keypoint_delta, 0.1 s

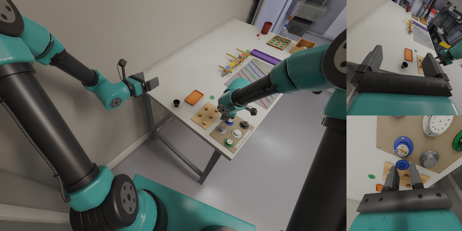R 254 633 455, 2 99 12, -21 12 -97, 28. L -111 485 546, 69 16 70, 72 -26 -65, 94. Camera 691, 0 81 58, 100 0 0

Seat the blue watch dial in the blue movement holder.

R507500502483505482500498488 L500500500
